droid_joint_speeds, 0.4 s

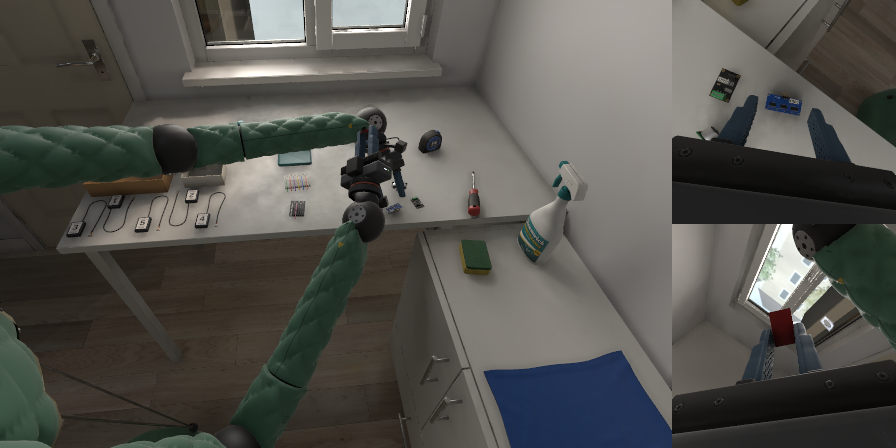R joints 19 1 -10 102 -94 25 -113, 880 -41 272, 72 58 39, -23 72 -65, 24. L joints 62 7 -57 47 -93 80 -79, 972 -76 39, -17 -59 -79, -96 28 0, 58. Torso joints 782. Camera 310 -466 746, 50 45 -74, 68 -74 1

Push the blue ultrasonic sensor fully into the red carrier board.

[0.00, 0.00, 0.00, 0.00, 0.00, 0.00, 0.00, 1.00, -0.02, -0.05, -0.02, -0.05, -0.01, -0.05, -0.03, 0.47, 0.000]
